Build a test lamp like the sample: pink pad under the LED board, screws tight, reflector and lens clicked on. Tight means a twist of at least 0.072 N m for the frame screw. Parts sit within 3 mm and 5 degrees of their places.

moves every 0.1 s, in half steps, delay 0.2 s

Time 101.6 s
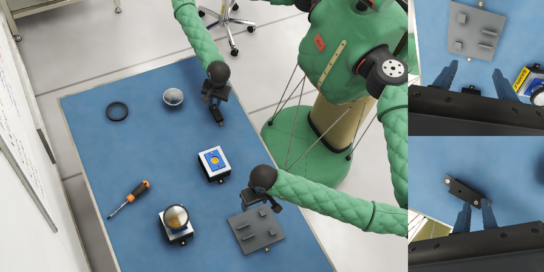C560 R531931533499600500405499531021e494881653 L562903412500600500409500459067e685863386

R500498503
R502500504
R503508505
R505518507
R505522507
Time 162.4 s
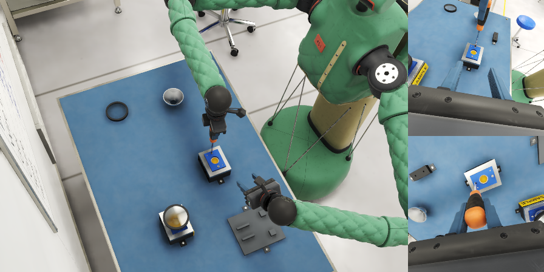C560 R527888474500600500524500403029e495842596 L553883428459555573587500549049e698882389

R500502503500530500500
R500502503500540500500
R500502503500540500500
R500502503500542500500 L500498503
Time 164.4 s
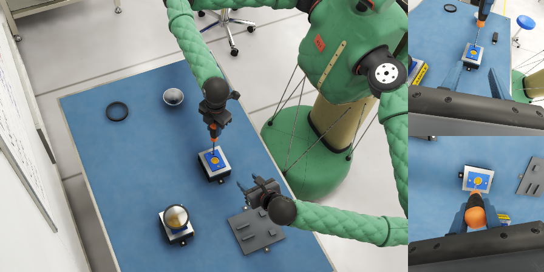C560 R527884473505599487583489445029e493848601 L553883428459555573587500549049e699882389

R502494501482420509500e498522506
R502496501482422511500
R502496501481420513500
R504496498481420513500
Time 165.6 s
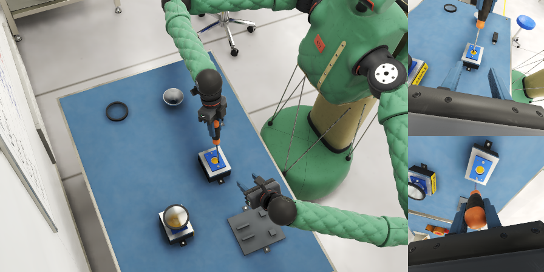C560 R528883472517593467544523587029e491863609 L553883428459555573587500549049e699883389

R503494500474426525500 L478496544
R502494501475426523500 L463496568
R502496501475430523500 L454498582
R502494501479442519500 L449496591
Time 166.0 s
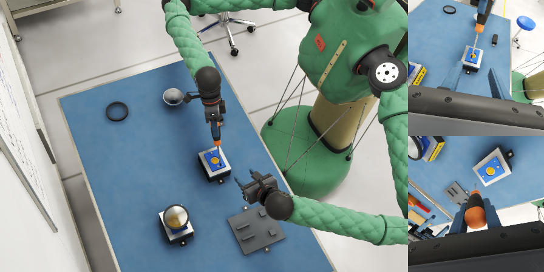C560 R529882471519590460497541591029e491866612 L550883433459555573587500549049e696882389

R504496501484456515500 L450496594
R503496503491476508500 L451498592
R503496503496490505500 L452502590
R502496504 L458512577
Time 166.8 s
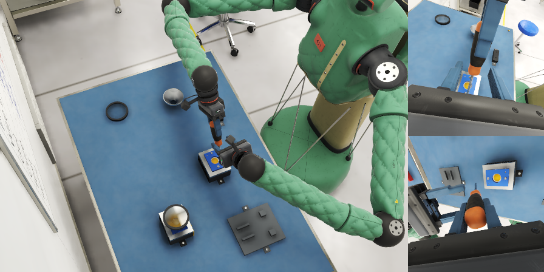C560 R529882471524587457457549576029e491871613 L532887466459555573587500549049e671890390

L498502509499500502460
L502498504499500502471
hold
L500498503500500500500
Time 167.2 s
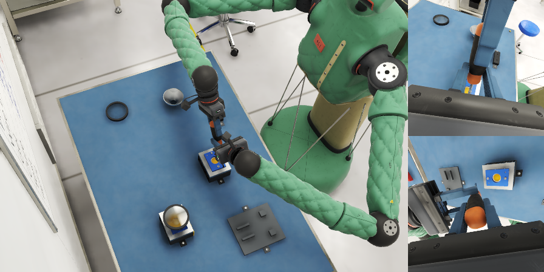C560 R529882471524587457457549576029e491871613 L530889470459555573587500549028e668891391

hold
hold
hold
L502496504
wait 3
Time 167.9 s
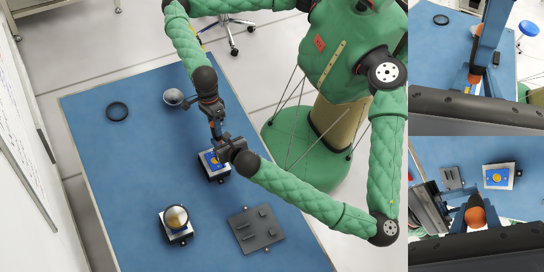C560 R529882471524587457457549576029e491871613 L530889470459555573587500549028e667891391

R500496503498500499527
hold
hold
hold
hold
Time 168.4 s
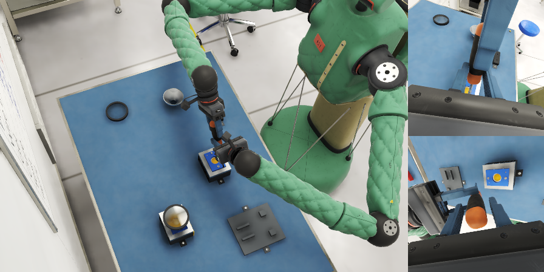C560 R529882471524587457457550576056e491871613 L530889470459555573587500549028e667891391

hold
R498486509
R493464518
R485440530e497472513
R481422541
R469426558505500504540 L506490492
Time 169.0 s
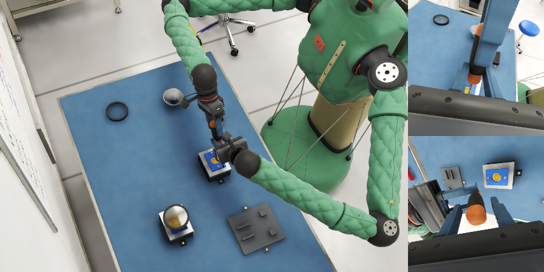C560 R528879472524587456457550576056e491870614 L530889470459555573587500549028e667891391

R458446577513500509540 L515480476
R451476592522500511540 L506476455490506502500
R446498601527500515538 L478482442478516505500
R439512609531500516500 L444498442465526507500
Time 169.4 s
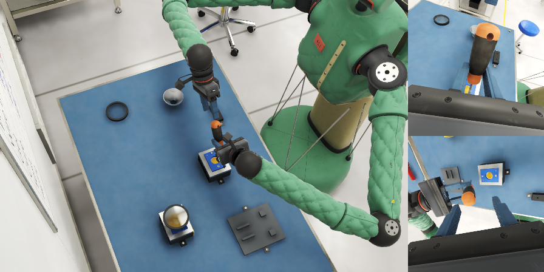C560 R521865486521590462456544578083e490859625 L531887466459555573587500549028e670889390

R435516610533500517500e502470557 L415516455458532509500
R439516606533500517500 L402526467455534509500
R445512602531500519500e505468546 L400528470453534510500
R455510590528500516500e508456546 L400528470451534511500e372472536
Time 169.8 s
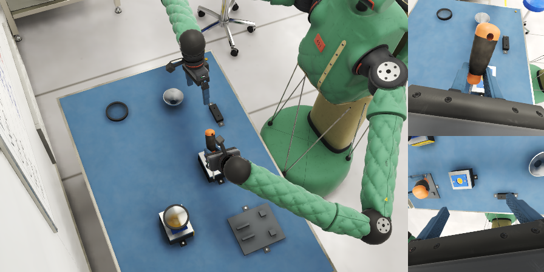C560 R509868507511598481452522585110e491853638 L519888455469570565594515530028e651886393

R465506570521500512500e507456538 L400528470451534511500e381466538
R479500543512500508500e504474520 L401524468454536508500e379464547
R492500522 L401528468459540502500e373468557
L398528469461544496500e365462569
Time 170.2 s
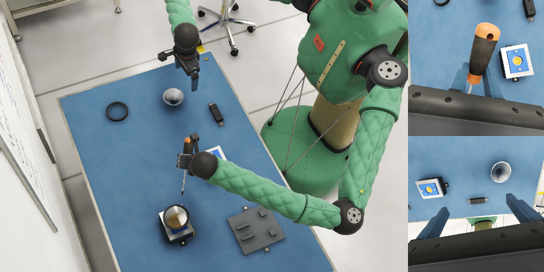C560 R500870522501600497451503587110e492845646 L500894449476584549597526503028e634881398

L399528467463544495500e370458576
L399524467461544496500e371454584
L405524467461544496500
L408534469463544495500
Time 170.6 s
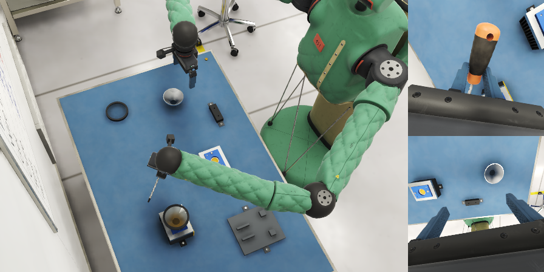C560 R499871525500600500451500587110e493844647 L479900443489595530592521467028e609873410

L417550471465538494500
L433570477474530496500
L456588484483520499500
L479598490489512501500e456540552
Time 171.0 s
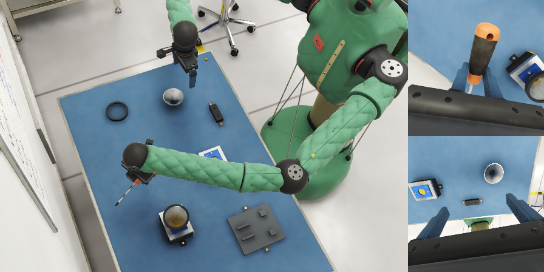C560 R499870525500600499451501587110e493844647 L458910435499600506577504436028e585866431

L495594493e472544536
R504496498 L501582498e478544532
L504576501500500500500e479546534
L503560503e475538536
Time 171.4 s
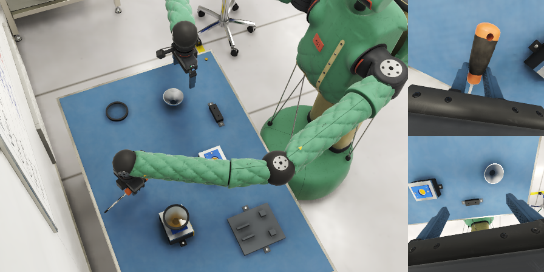C560 R499871525500600499451501587110e492844647 L454927433500600500572500430028e582871435

L504542501e478528532
L503520500
hold
hold
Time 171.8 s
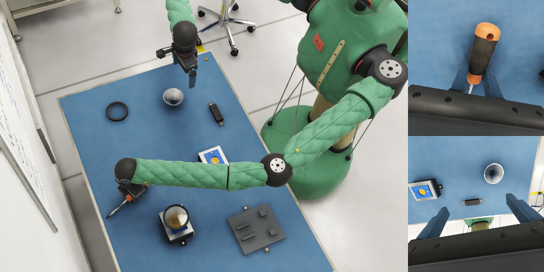C560 R499870525500600499451501587110e493844648 L454941434501600500572500430028e581878437

hold
L504500501
hold
hold
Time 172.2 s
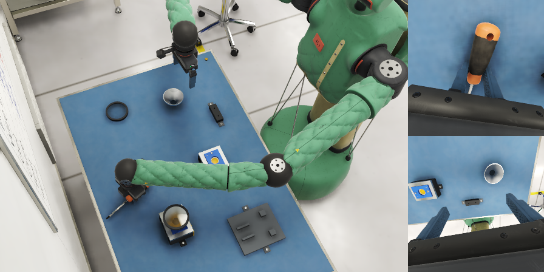C560 R499870525500600499451501587110e493844647 L454942434500600500572500430028e581878437

R504498495
R505498494
hold
hold
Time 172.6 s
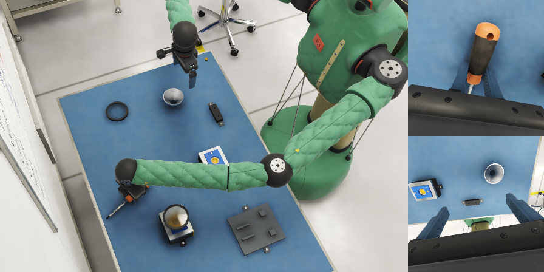C560 R499871524500600499451501587110e492844647 L454942434500600500572500430028e582878436

hold
L504496501
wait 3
L504496501500500500520
hold
hold
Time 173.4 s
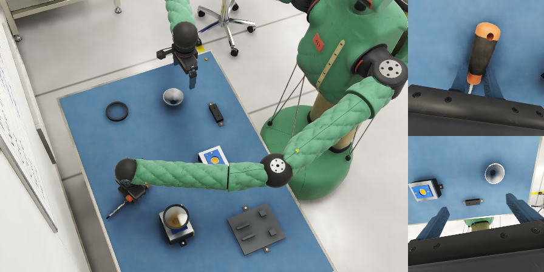C560 R499871524500600499451501587110e492844647 L454942434500600500572500430028e582878436

hold
R502506501502500501492 L504488498
R498528509 L503468500
R490556518500500500500 L507442498
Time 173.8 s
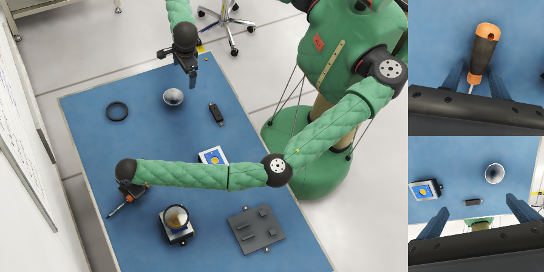C560 R499871524500600499451501587110e492844647 L454942434500600500572500430048e582878436

R485580527 L518422497
R483596533 L539414491
R483604533e503554534 L566420488e544472451
R480606533 L588428480
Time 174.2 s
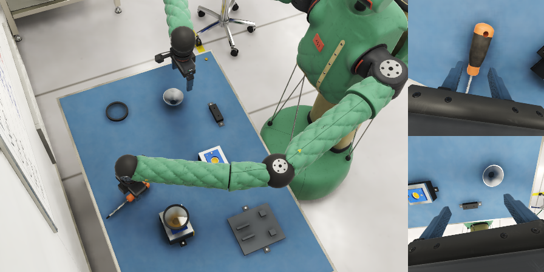C560 R497881527500600500451500587102e493850651 L455932433500600500572500430048e583874434

R481602531 L598432481
R479606534 L603438480
R479602534 L606450480
R481592531 L610462478
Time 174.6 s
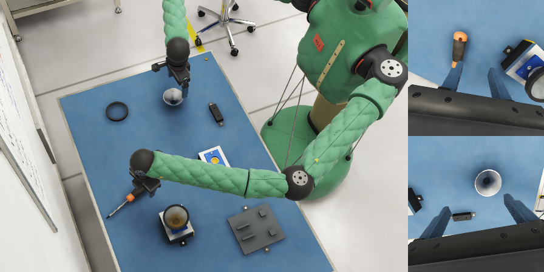C560 R492903534500600500451500587102e494860660 L471917430500600499572500430048e598868419

R486570522e505532512 L614474476e585500446
R491544513e502520504 L616482478e588502452
R498520506e500510494 L614486476e591504454
R502504501 L619488477
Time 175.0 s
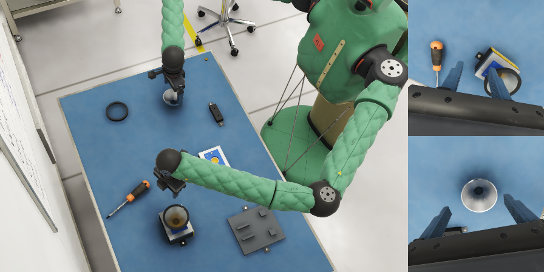C560 R488924541500600500451500587102e496869668 L495909425500600499572500430048e622867402

L617490476
L614488476
L616488478
L617490479e597502475
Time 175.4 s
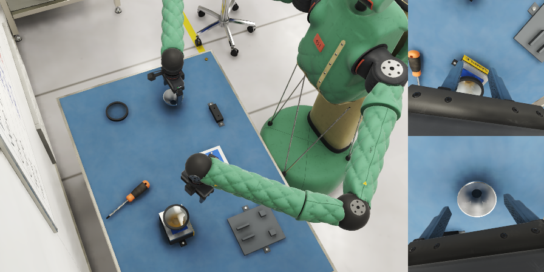C560 R488925541500600500451500587102e497869668 L515907421500600499572500430048e639867395

L615490479e596496479
L615488479e595494484
L612488479
L601488480
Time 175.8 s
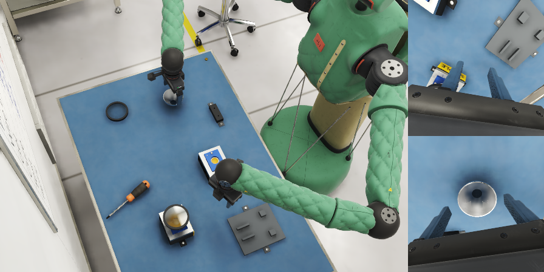C560 R488925541500600500451500587102e496869668 L538905416500600500572500430048e661866389

L577490487
L552494491
L525496498
hold
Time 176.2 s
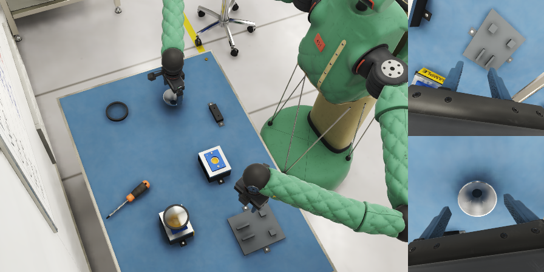C560 R488925541500600500451500587102e496869668 L558903412500600500572500430048e681866386

hold
hold
hold
hold
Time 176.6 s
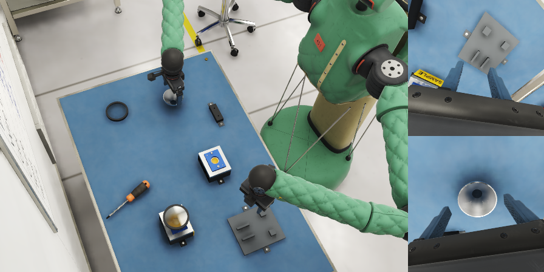C560 R488925541500600500451500587102e496869667 L561903412500600500572500430048e684865386

R500496506 L503496503
R499498507
hold
R500498503
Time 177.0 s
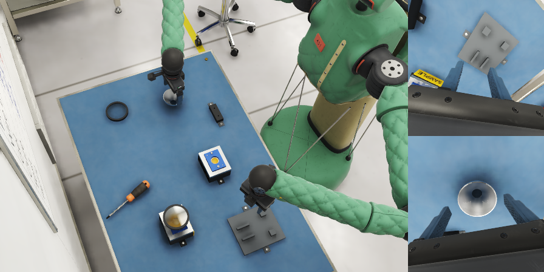C560 R488925541500600500451500587102e496869668 L562903411500600500572500430048e684865386

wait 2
R503510503
R506530505
R506542505
R503538505
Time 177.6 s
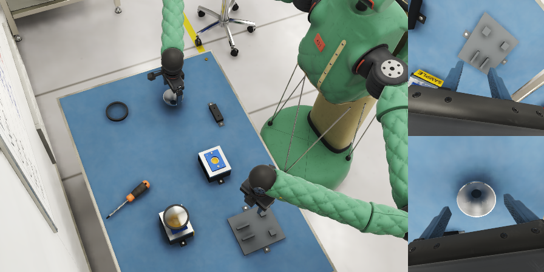C560 R488926542500600500451500587102e497869668 L562903411500600500572500430048e684865386

R500524503
hold
R502498501
R503496503500500500473
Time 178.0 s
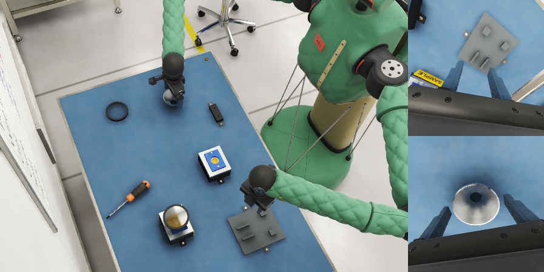C560 R488934542500600500451500587102e497873668 L561903412500600500572500430048e684865386

hold
R500498503
hold
hold
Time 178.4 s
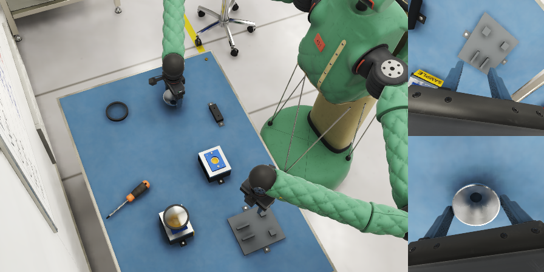C560 R489934542500600500451500587081e497873668 L562903412500600500572500430048e684865386

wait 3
R499500502
hold
hold
R503478500
R506454492
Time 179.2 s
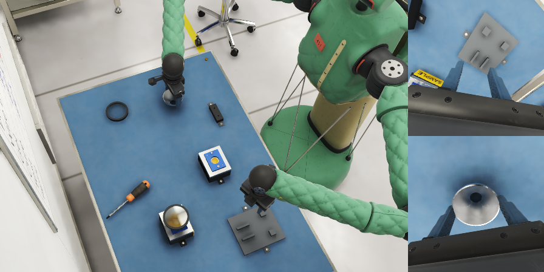C560 R488934542500600500451500587081e497873668 L562903412500600500572500430048e684865386

R523444464
R540454437
R553460416
R551466412e479488401
